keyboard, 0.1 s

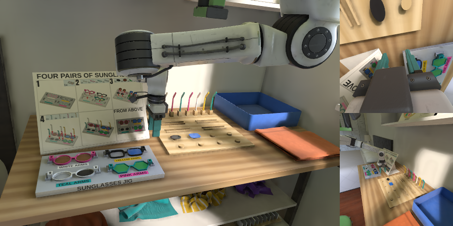R -24 433 877, 0 100 0, 34 0 -94, 49. Base. Camera 508, 3 37 93, 100 -9 0

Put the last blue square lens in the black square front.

> d20 f1 w11
